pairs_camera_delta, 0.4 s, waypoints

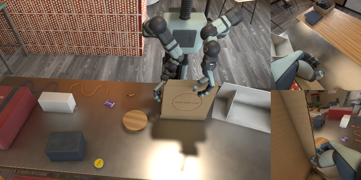R 153 61 1143, 25 97 -1, -96 25 9, 0, tips 12 35 104, 19 47 105, 5 47 104, -8 36 47. L 287 9 917, -64 69 35, -76 -62 -18, 20, tips 13 -23 104, 18 -56 105, 3 -56 105, -10 -56 102. Base. Camera 1016, -4 -71 -71

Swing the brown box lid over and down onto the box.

R: position x=+0 y=+0 z=+0 grip=+1 thumb thumb_x=-1 thumb_y=+3 thumb_z=-1 index index_x=+0 index_y=-3 index_z=-1 middle middle_x=+0 middle_y=-1 middle_z=+0 ring ring_x=+0 ring_y=-1 ring_z=+1 | L: position x=+1 y=-5 z=+4 grip=+1 thumb thumb_x=+0 thumb_y=+1 thumb_z=+0 index index_x=+0 index_y=-1 index_z=+0 middle middle_x=+0 middle_y=-1 middle_z=+1 ring ring_x=+0 ring_y=+0 ring_z=+0 | base forward=+0 left=+0 turn_left=+0.0
